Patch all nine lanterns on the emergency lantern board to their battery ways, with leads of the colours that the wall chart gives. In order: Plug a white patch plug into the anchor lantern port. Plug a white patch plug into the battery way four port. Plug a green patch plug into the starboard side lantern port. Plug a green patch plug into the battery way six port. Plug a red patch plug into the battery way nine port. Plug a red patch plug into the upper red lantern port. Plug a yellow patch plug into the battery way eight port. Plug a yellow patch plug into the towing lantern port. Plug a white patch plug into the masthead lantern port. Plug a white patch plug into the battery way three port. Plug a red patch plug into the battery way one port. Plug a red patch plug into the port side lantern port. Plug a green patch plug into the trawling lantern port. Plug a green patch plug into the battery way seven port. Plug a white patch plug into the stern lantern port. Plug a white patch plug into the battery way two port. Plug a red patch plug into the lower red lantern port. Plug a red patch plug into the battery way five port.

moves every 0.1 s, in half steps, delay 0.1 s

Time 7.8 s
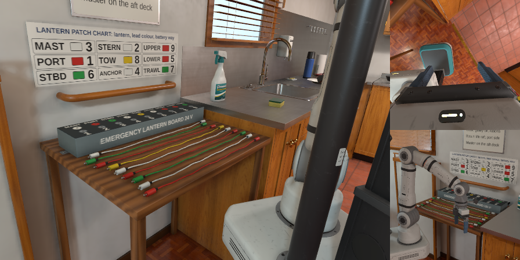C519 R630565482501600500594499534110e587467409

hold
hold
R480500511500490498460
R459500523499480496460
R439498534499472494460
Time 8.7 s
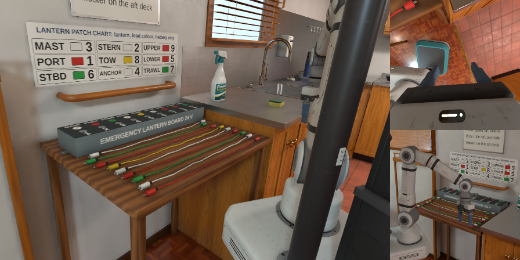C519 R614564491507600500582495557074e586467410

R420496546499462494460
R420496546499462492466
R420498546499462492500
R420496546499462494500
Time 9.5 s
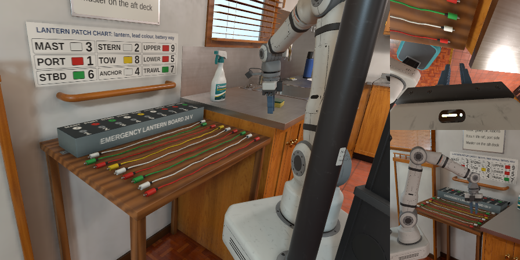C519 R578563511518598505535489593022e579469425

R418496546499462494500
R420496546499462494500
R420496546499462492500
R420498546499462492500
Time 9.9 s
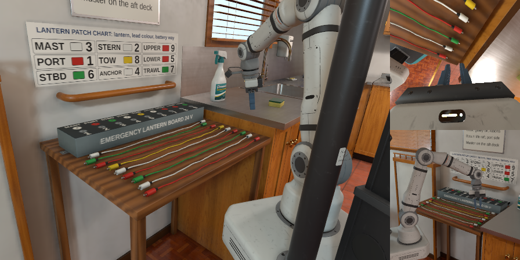C519 R563562520521597508511489599022e574471431

R420496546499462492500
R420498546499462494500
R420498546499462494500
R420500546499462492500
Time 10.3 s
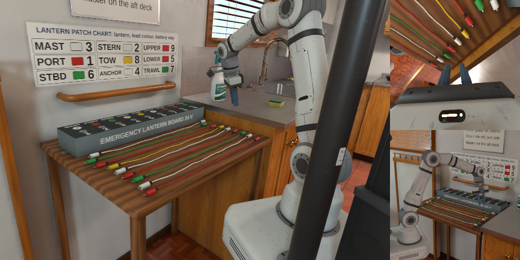C519 R544562531524596514479491597022e564477442

R420500546499462492500
R420506546499462492500
R422514545499462494500
R430534544499462494500
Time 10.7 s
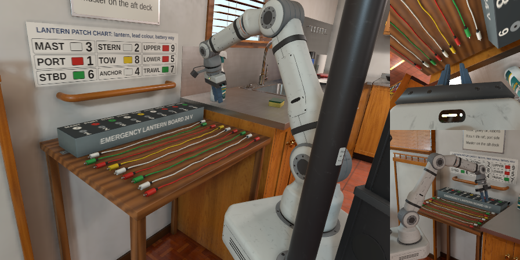C519 R527562540525595519453495588022e555484451

R442550542499462492500
R461566535499462492500
R478576526499466494500
R493574517499478496500
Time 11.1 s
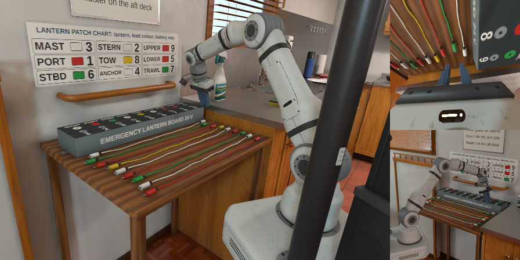C519 R516574548525594525430499572022e548492459

R498564512502490498500
R499538506502496500500
R500512502
hold
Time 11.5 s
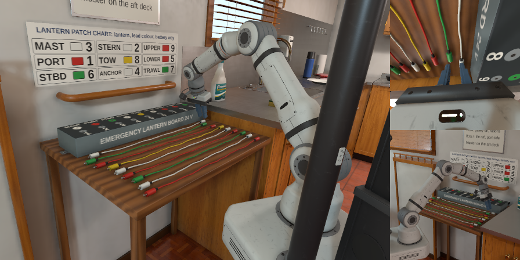C519 R516585551524593527425500566022e546495461

hold
R499506516
R497512531
R500522535498498500500
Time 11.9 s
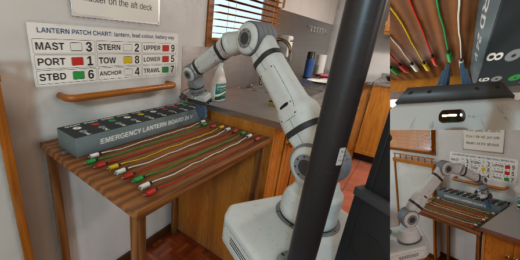C519 R516585553524593527425500566022e546497464

R505526528
R507528519
R506528513
R505522507
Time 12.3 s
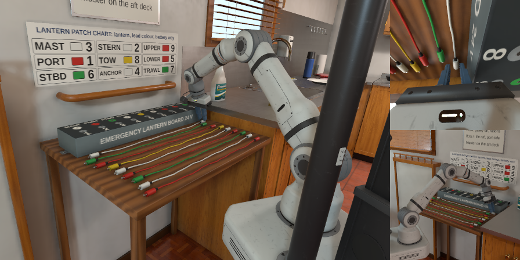C519 R516590558524593526424501566022e545501467

R504516501
R502510500
hold
hold
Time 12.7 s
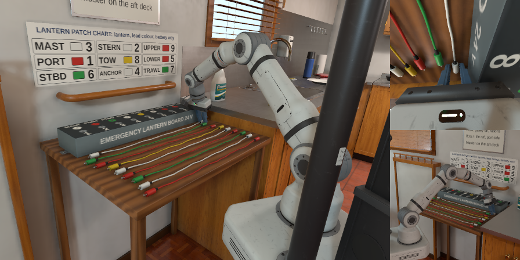C519 R517594559524593527424500566022e545502469

R500502500500500500484
hold
hold
R502502500500500500500
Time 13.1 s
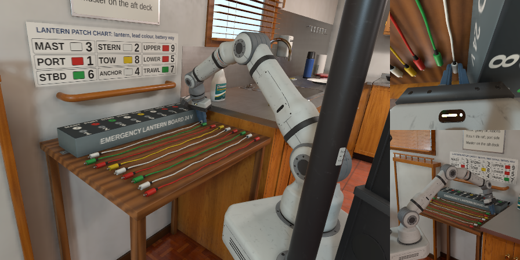C519 R517594559523593527424500566014e545502469

hold
hold
R500478500
R500452500499502504500
R500430498496508515500
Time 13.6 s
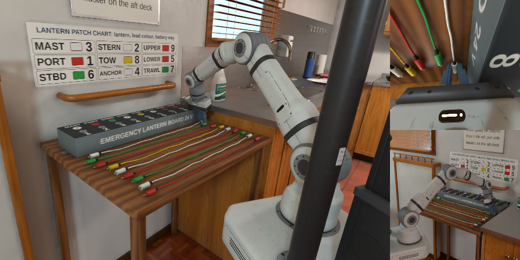C519 R517593559523593527424500566013e545502468

R502424498492514526500
R500418500491516530500
R498416500489518532500
R498416500489520532500
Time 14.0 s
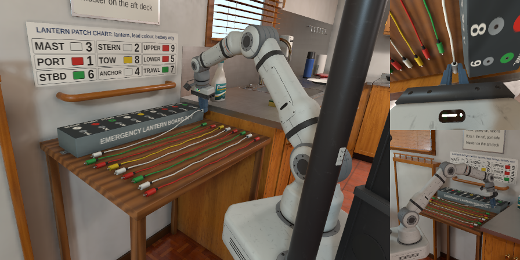C519 R517575559508598521432490573013e553495465

R500416500489518534500
R500416500489518534500
R498414500491518534500
R496416499491518532500
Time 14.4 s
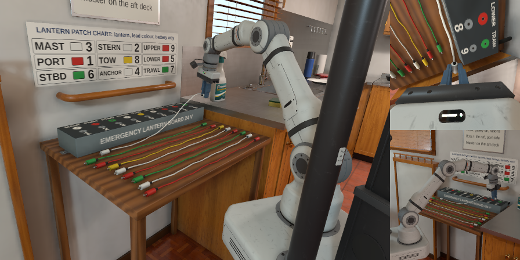C519 R517557559487598513447481582013e559492464

R489416496489518532500
R476422492489518534500
R459434486489520534500
R442454477489520532500
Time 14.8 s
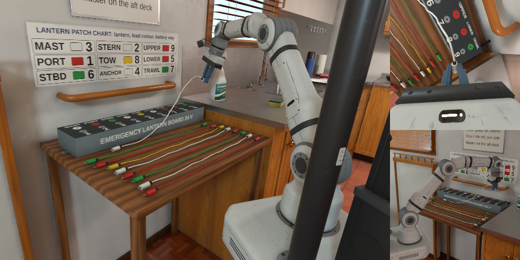C519 R514542558468594510461477589013e562490464

R429474473489518532500
R420488471491518534500
R420496471491518534500
R420498469491518534500
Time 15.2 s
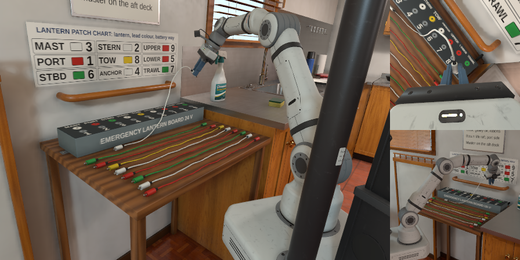C519 R498535552445583510482477596013e562486458

R420498471489518534500
R420498471489518532500
R420500471491518532500
R420502471491518534500
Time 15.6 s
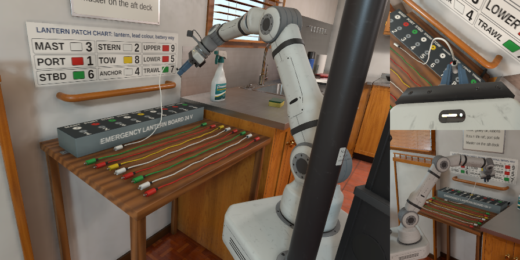C519 R481535546429569513500482598013e560484453

R422504470491518534500
R424514472489518534500
R429528473489518534500
R448548480491518532500
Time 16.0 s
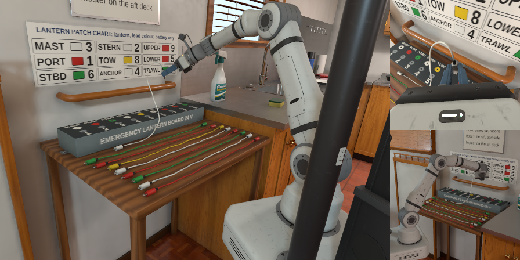C519 R464537540416551519516491598013e556483450

R470562489492516528500
R487576496493512519500
R494584499496508513500
R496576499
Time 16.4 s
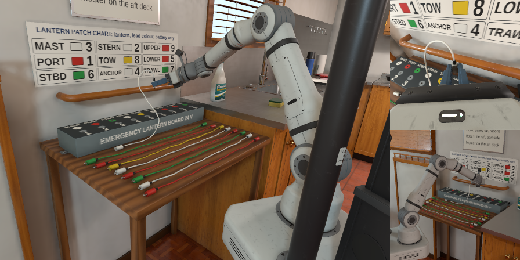C519 R458551538411537525527500596013e552486453

R498558498
R500532498
hold
hold
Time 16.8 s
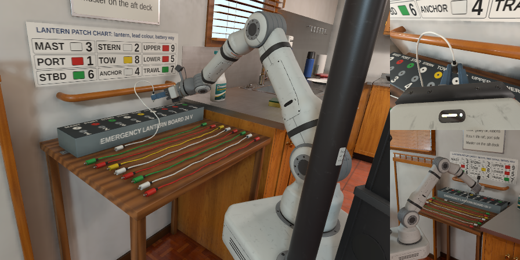C519 R458561538410536526528500596013e550489456

hold
hold
hold
hold
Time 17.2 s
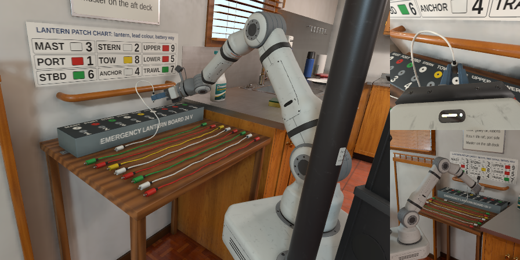C519 R458562538410536526528500596013e550489456

hold
hold
hold
hold
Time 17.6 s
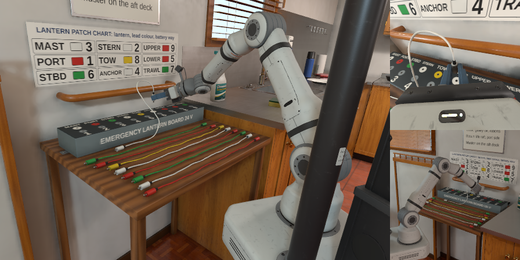C519 R458561538410536526528500596013e550489456

hold
hold
hold
hold
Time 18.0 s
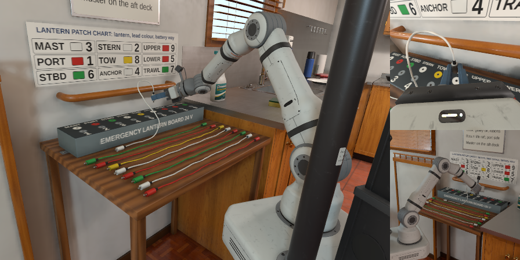C519 R458561538410536526528500596013e550489456

hold
hold
hold
hold
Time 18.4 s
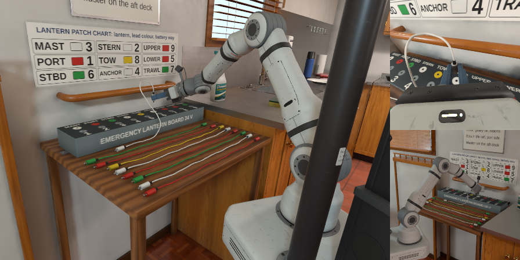C519 R458561538410536526528500596013e550489456

hold
hold
hold
hold
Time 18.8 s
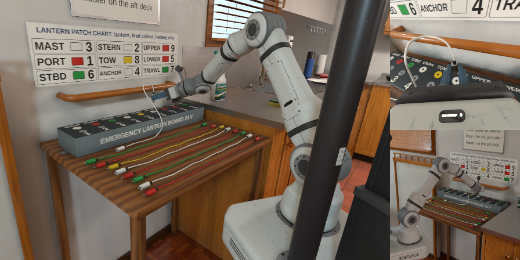C519 R458561538410536526528500596013e550489456

hold
hold
hold
hold
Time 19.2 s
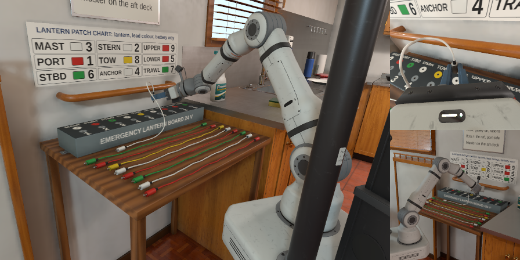C519 R458561538410536526528500596013e550489456

hold
R500500500
R500504500
R500510500
